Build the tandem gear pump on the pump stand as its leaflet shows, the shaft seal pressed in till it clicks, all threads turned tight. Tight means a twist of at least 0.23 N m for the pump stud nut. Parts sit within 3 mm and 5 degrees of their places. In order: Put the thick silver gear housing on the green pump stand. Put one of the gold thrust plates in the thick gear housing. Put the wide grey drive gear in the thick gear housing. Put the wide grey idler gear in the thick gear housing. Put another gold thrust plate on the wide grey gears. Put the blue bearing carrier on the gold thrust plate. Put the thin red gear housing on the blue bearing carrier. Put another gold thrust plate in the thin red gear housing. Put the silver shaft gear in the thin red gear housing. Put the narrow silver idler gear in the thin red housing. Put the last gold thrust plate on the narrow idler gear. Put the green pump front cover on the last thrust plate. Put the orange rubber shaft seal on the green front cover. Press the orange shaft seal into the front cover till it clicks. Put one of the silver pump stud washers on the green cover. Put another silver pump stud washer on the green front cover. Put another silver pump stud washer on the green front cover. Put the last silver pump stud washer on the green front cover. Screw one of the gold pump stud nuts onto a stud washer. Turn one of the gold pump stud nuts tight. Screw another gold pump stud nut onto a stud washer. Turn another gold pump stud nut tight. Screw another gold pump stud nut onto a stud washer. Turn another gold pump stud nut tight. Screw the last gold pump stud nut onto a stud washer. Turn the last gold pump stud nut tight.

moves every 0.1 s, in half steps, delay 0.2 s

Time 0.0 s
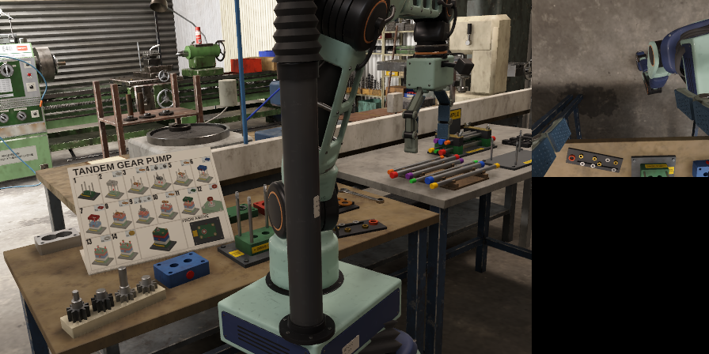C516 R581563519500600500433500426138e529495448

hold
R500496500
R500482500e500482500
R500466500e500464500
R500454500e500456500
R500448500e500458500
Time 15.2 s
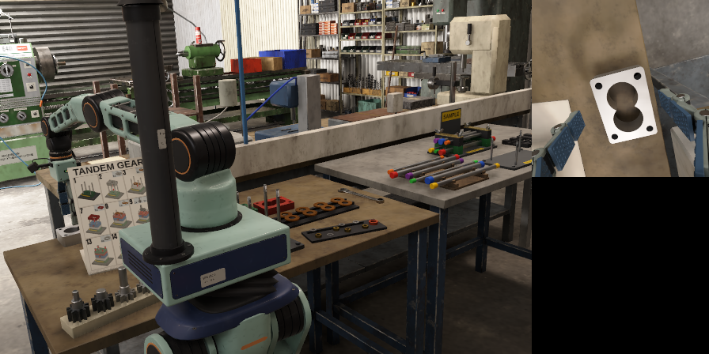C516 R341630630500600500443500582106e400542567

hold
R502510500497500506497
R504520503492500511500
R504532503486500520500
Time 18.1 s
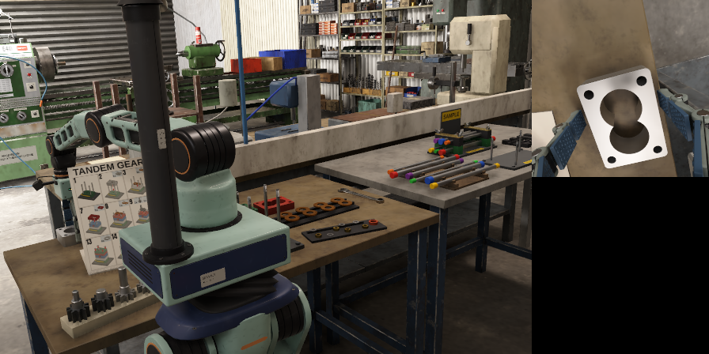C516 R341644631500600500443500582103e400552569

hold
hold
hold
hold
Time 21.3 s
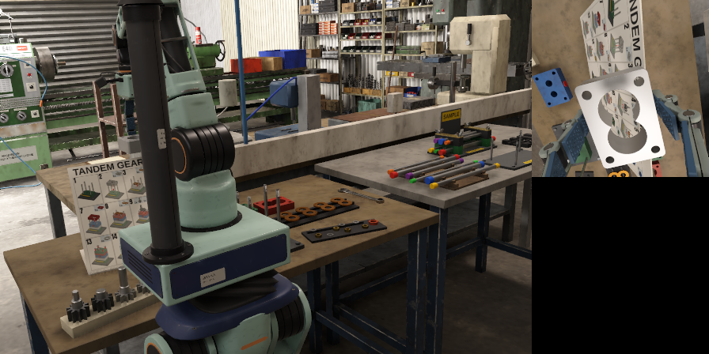C516 R409570610499600501443499582085e442473534

R619516480
R617518480
R615520480
R620524478
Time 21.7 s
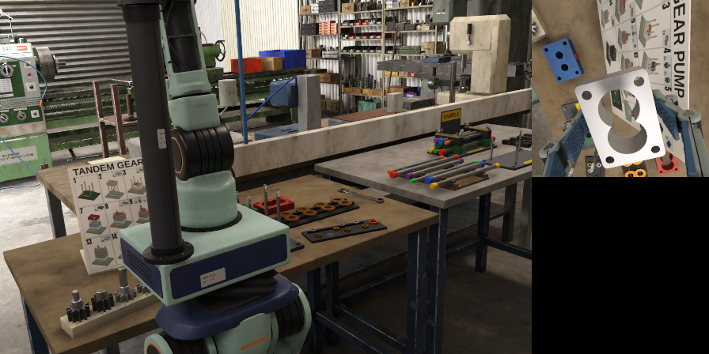C516 R435574606499600500443499582085e452469527

R617524480
R617524480
R615524480
R611524479
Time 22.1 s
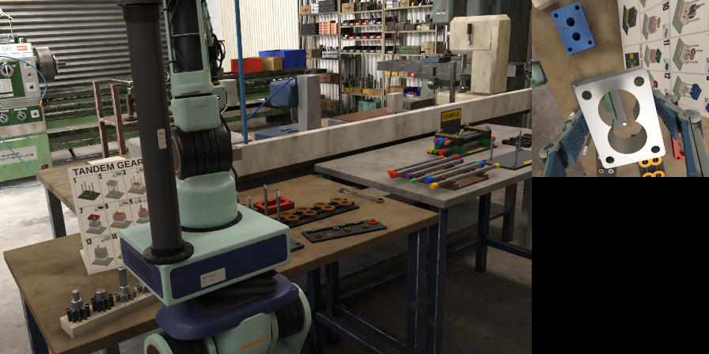C516 R461580601499600500443499582085e458468524

R603526482
R584538486
R559550490
R529544495
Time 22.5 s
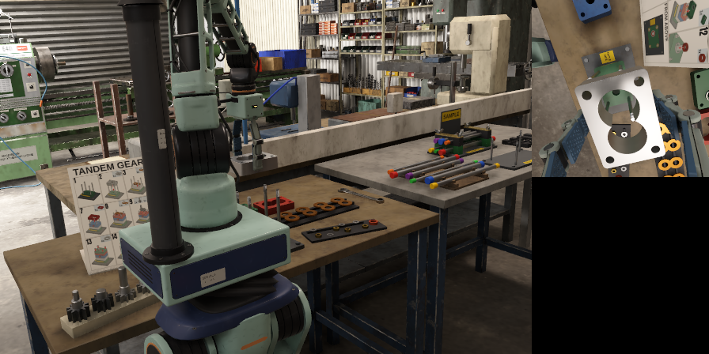C516 R484586597499600501443499582085e462468526

R511530498
R500514500
hold
hold
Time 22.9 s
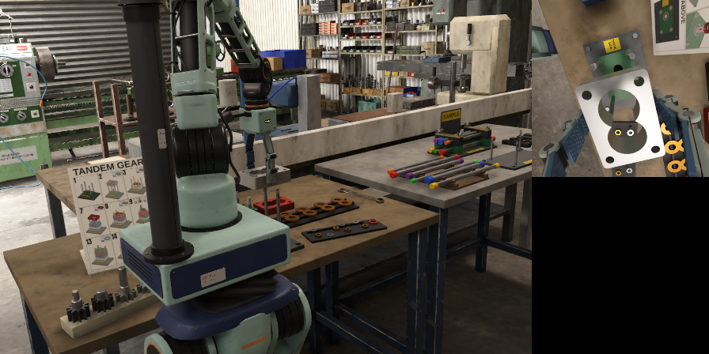C516 R490596596500600500443500582085e463470533

hold
R489498494
R480502488
R474508485
R476510486500502500500
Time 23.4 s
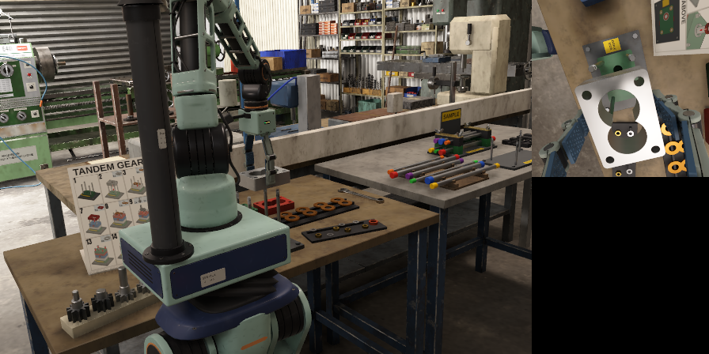C516 R489596595500600500443500582085e463470533

R485510491
R494508497
R500510500
R500510500
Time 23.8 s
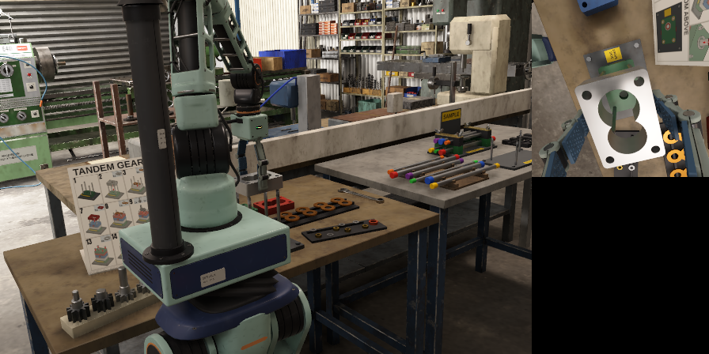C516 R484599593500600500444500583085e462470532

hold
hold
hold
hold
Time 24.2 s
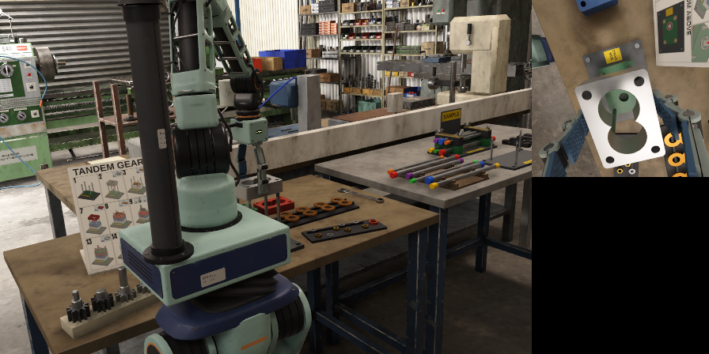C516 R484601593500600500444500583085e461470533

R500510500
R500528500
R500546500
R500556500
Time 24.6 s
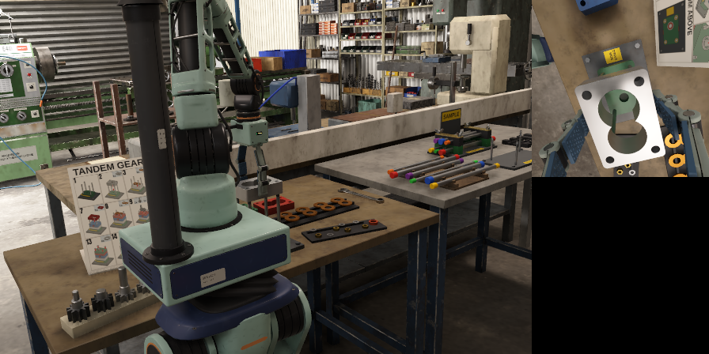C516 R484603593500600500444500583085e461471534

R500560500
R500560500
R500560500
R500558500
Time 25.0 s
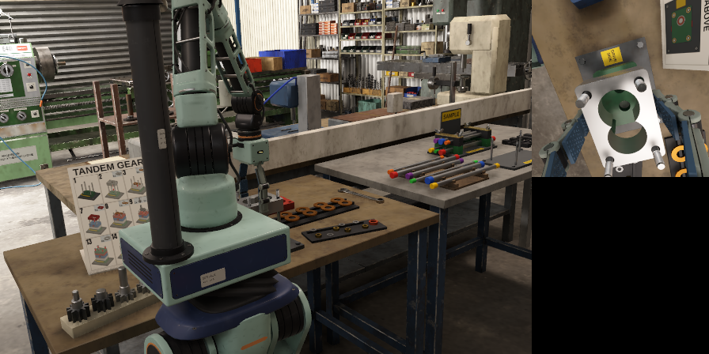C516 R484617593500600500444500583085e461475545

R500552500502500500500
R500540500
R500528500
R498516500
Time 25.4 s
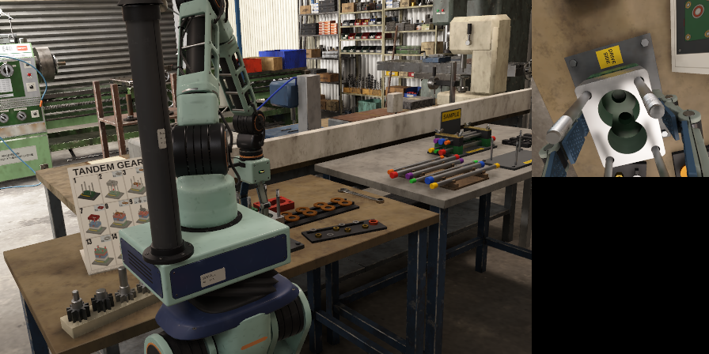C516 R484629593500600500444500583085e464481555

R500504500
hold
hold
R500504500500500500512
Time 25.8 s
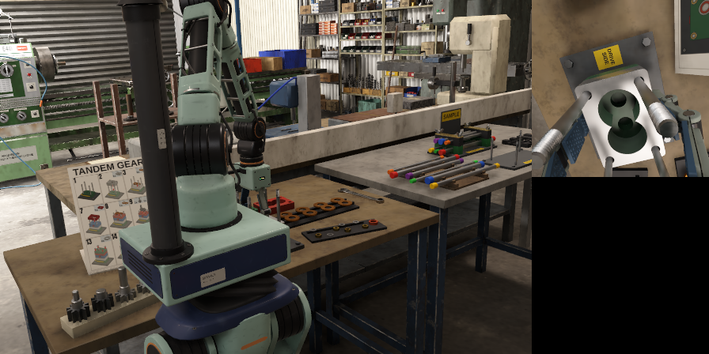C516 R484632593500600500444499583085e465484559

hold
hold
hold
hold
hold
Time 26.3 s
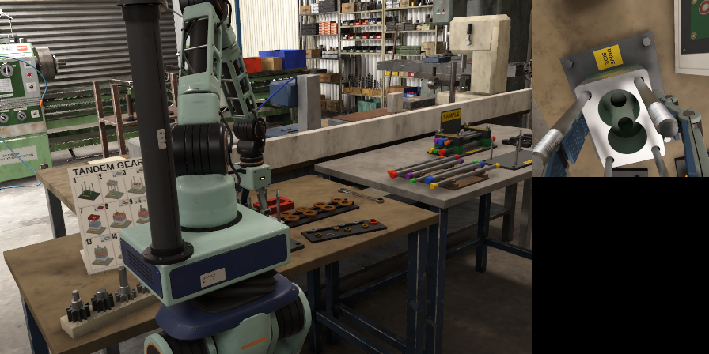C516 R484632593500600500444499583085e465484559

R498498498
hold
R500494500
R500484500
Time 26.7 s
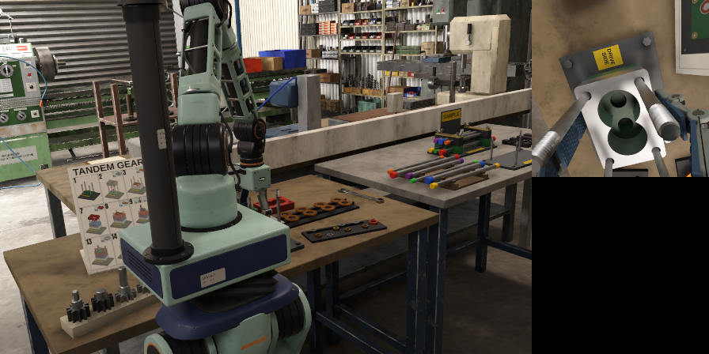C516 R484633593500600500444499583097e465484559

R500464500
R502442500
R500422500
R500406500
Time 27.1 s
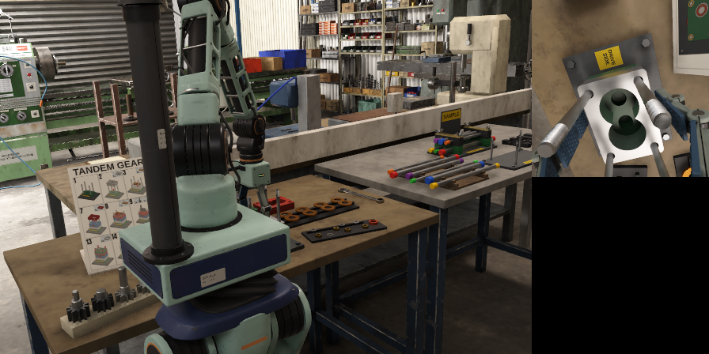C516 R484629593500600501444499583097e464482556

R500402500
R500414498498500498500
R502436500
R502458502
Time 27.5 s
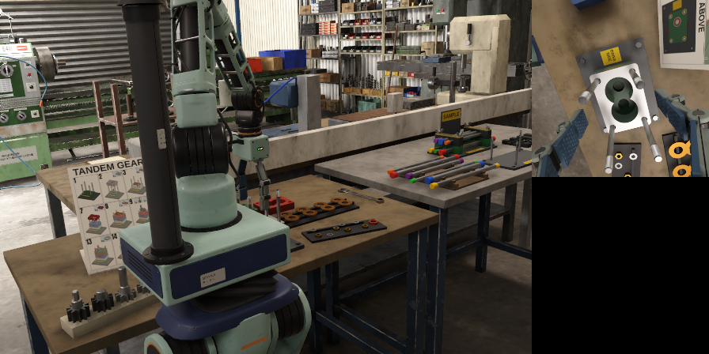C516 R484610593499600501444499583097e461473540

R500478500
hold
hold
hold
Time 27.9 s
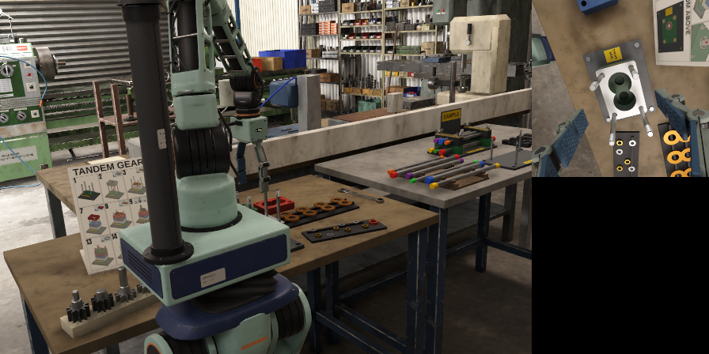C516 R484600593500600501444500583097e461470532

B499499500
B498496500
B496493500
B495489500
